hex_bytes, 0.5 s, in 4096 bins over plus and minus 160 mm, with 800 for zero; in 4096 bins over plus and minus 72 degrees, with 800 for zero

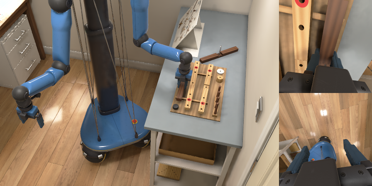R -572 1295 993, 0 100 0, -96 0 29, 94. L 248 1393 1345, 0 100 0, -97 0 26, 31. Base. Camera 2229, -1 73 68, 100 1 0

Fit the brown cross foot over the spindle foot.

80080080080080080000070272F6817FF8017CEFF0800800800
